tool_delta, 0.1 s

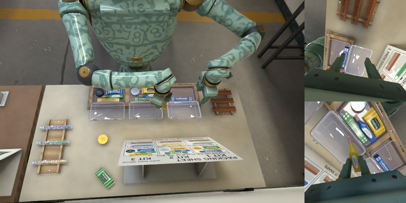R 81 792 387, 1 100 0, 42 0 91, 24. L 276 751 414, -1 100 0, 9 0 -100, 60. Base. Camera 883, 5 89 45, 100 -6 0

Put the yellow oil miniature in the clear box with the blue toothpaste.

R500500500500500500490 L500500500 B500499545
